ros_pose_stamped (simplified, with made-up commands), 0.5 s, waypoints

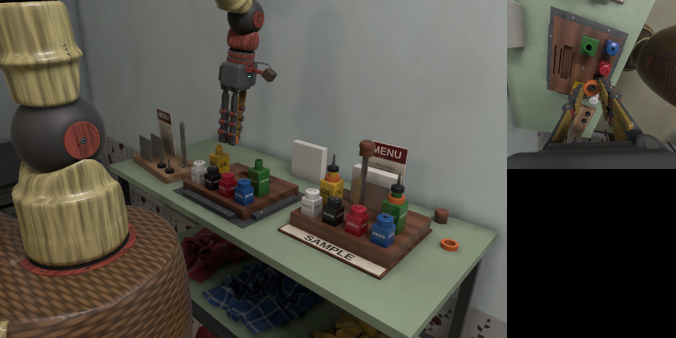R 482 8 180, -3 13 -99, -100 -10 2, 32. Base. Camera -282 -547 460, 78 50 -37, 54 -84 1
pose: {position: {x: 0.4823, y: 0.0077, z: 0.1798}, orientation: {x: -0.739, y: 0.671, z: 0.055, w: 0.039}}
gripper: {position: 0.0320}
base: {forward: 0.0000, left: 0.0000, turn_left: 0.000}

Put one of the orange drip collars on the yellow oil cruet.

pose: {position: {x: 0.5261, y: 0.0778, z: 0.1671}, orientation: {x: -0.758, y: 0.647, z: 0.067, w: 0.057}}
gripper: {position: 0.0284}
